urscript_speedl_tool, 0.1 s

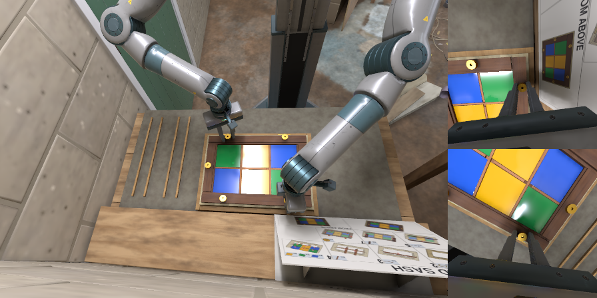R -94 805 463, 0 100 0, -95 0 -30, 30. L 106 805 200, 0 100 0, 1 0 -100, 22. Base. Camera 881, -12 89 45, 99 13 0

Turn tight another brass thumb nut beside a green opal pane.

speedl(in_tool([0.003, 0.002, 0.002, -0.01, -0.01, 0.96]), a=5) # right
rq_move(195) # right
speedl(in_tool([0.000, 0.000, 0.000, 0.00, 0.00, 2.17]), a=5) # left
rq_move(254) # left
set_base([0.000, 0.000, 0.00])
